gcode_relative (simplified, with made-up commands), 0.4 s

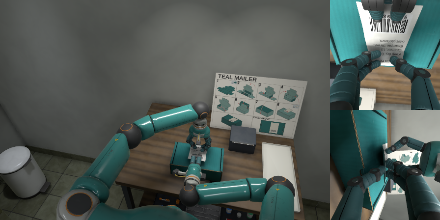R 499 -15 904, 94 4 -33, 33 2 94, 0, tips 0 -6 145, 12 7 146, -12 7 146. L 583 -10 892, 5 0 -100, -4 100 0, 18, tips 0 18 145, 12 -16 146, -12 -17 146. Base. Camera -189 -107 1791, 72 23 -65, 26 -96 -6

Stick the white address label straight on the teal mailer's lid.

T1 G91 G1 X0.5 Y0.1 Z2.6
T1 M100 (thumb) 0.0 -10.4 4.6
T1 M100 (index) 0.0 9.5 3.5
T1 M100 (middle) 0.0 9.4 3.5
T2 G91 G1 X0.0 Y0.0 Z0.0 A0.0 B0.0 C0.0 S3.8
T2 M100 (thumb) 0.0 -6.9 -2.6
T2 M100 (index) 0.0 5.8 -1.8
T2 M100 (middle) 0.0 5.6 -1.6
